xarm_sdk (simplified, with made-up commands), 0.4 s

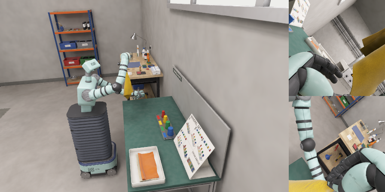R 450 -77 493, 9 1 -100, -13 99 0, 0, tips 14 38 102, 19 44 105, 3 45 105. L 492 -3 166, -89 -39 23, -40 92 0, 32, tips 13 -17 104, 18 -62 105, 3 -62 105. Base. Camera 452 -1915 1131, 8 89 -45, 99 -12 -4
right.set_servo_cartesian([450.3, -77.3, 492.9, -180.0, 5.5, -172.6])
right.set_gripper_position(0)
right.move_thumb(14.0, 38.2, 102.3)
right.move_index(18.7, 44.1, 104.7)
right.move_middle(3.0, 45.4, 104.9)
left.set_servo_cartesian([492.4, -2.8, 166.3, 0.0, -77.0, 23.4])
left.set_gripper_position(339)
left.move_thumb(12.7, -17.2, 104.3)
left.move_index(17.9, -61.8, 105.1)
left.move_middle(3.3, -61.9, 105.2)
base.move(0.0, 0.0, 0.0)

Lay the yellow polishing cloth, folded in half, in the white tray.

right.set_servo_cartesian([450.4, -77.1, 492.9, -180.0, 5.5, -172.6])
right.move_thumb(14.1, 47.6, 98.1)
right.move_index(17.2, 35.4, 100.8)
right.move_middle(3.8, 40.5, 102.5)
left.set_servo_cartesian([469.2, -13.3, 169.8, -0.7, -75.0, 19.4])
left.set_gripper_position(342)
left.move_thumb(12.8, -16.4, 104.5)
left.move_index(17.9, -61.1, 105.6)
left.move_middle(3.3, -62.7, 105.4)
base.move(0.0, 0.2, 0.0)
